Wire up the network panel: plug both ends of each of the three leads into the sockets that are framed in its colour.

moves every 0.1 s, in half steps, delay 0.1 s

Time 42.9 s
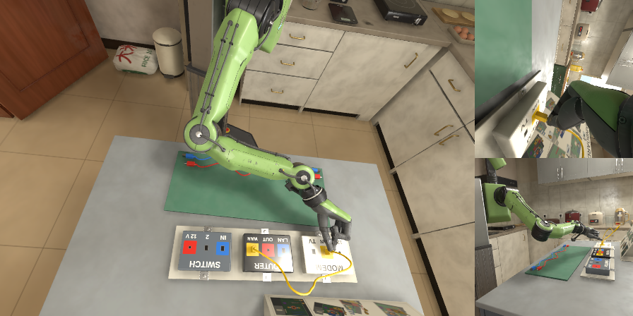C559 R590648276503545411600501504000t516541625i517550625m506544570r490541563e495618341

hold
R500506493t501510497i502490497
R499512490t501512496i502489496m500500499
R497516489r500501499
R493522489t501510497i501492497
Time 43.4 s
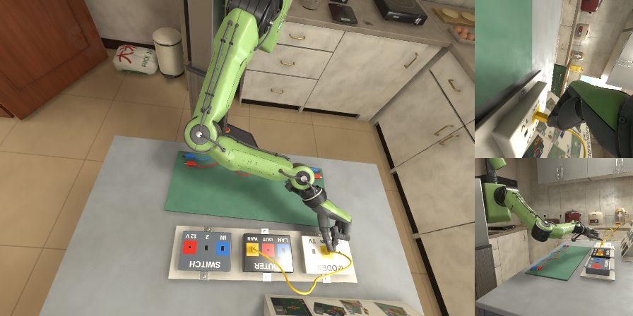C559 R590648276504544410600501505000t515540625i517550625m506544570r490541562e496619341

R491524488501500503500i501492497
R488526486502502504500t502511497r500499501
R486528485i501491497
R485530486
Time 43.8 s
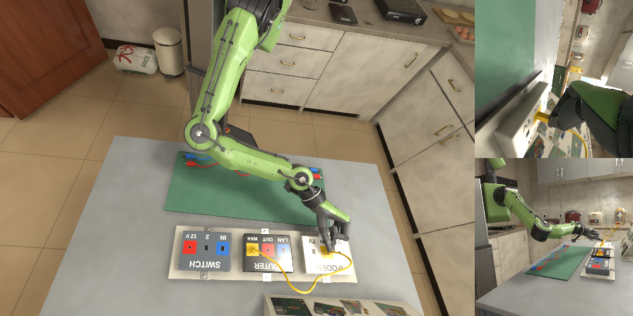C559 R590649276504544410600501505000t513540625i517550625m506544569r490541561e496619341

R487532487
R490532489503502502500
R491532488
R492532486
